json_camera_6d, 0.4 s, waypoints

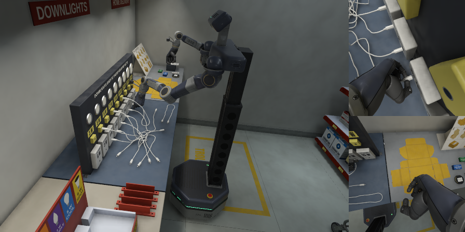R -21 -435 1822, 16 99 -3, -69 14 71, 10, tips 17 29 106, 18 65 108, 6 43 75, -10 41 66, -21 39 59. L -317 -86 1709, -41 38 83, 11 -88 46, 0, tips 18 -36 105, 18 -57 107, 6 -45 63, -11 -43 55, -22 -42 51. Base. Camera 850, 8 -86 -50
{"right": {"position": [-0.021, -0.435, 1.822], "rotation": [-0.707, 0.092, -0.701, -0.689, 0.136, 0.712], "gripper": 0.010, "thumb": [0.017, 0.029, 0.106], "index": [0.018, 0.065, 0.108], "middle": [0.006, 0.043, 0.075], "ring": [-0.010, 0.041, 0.066], "little": [-0.021, 0.039, 0.059]}, "left": {"position": [-0.317, -0.086, 1.709], "rotation": [-0.903, -0.287, -0.321, 0.114, -0.879, 0.463], "gripper": 0.000, "thumb": [0.018, -0.036, 0.105], "index": [0.018, -0.057, 0.107], "middle": [0.006, -0.045, 0.063], "ring": [-0.011, -0.043, 0.055], "little": [-0.022, -0.042, 0.051]}, "base": [0.000, 0.000, 0.000]}

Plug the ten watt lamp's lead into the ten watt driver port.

{"right": {"position": [-0.022, -0.435, 1.822], "rotation": [-0.707, 0.093, -0.701, -0.689, 0.137, 0.712], "gripper": 0.009, "thumb": [0.018, 0.030, 0.106], "index": [0.018, 0.065, 0.107], "middle": [0.006, 0.044, 0.075], "ring": [-0.010, 0.040, 0.066], "little": [-0.021, 0.039, 0.060]}, "left": {"position": [-0.332, -0.091, 1.705], "rotation": [-0.900, -0.289, -0.326, 0.115, -0.880, 0.461], "gripper": 0.000, "thumb": [0.023, -0.061, 0.087], "index": [0.025, -0.034, 0.089], "middle": [0.006, -0.044, 0.063], "ring": [-0.011, -0.043, 0.055], "little": [-0.021, -0.041, 0.052]}, "base": [0.000, 0.000, 0.000]}
